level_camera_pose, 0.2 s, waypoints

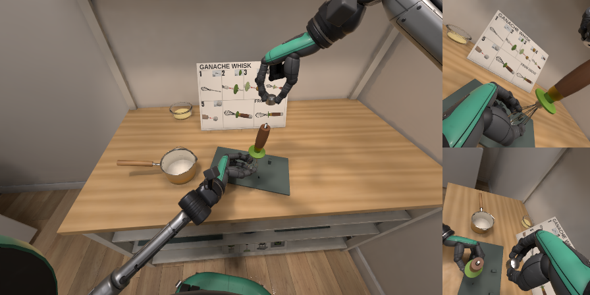R 121 200 366, -2 100 -6, -81 2 58, 17, tips 15 30 124, 24 61 126, 6 63 125, -10 42 56, -22 42 51. L 88 407 318, 93 25 27, 28 -1 -96, 21, tips 12 -26 124, 21 -60 125, 6 -63 126, -13 -57 121, -28 -59 109. Base. Head 9 41. Camera 520, -1 72 69, 100 1 0
R530550341498600494419502558017t500500500i500500500m500500500r500500500l500500500 L522602330593525527528499404021t500500500i500500500m500500500r500500500l500500500 B500500500 E500500

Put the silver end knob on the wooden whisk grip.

R530550341498600494419502558002t502514496i498492498m500493497r500499501 L525600331593526525526499404006t505474491i499513496m499515492
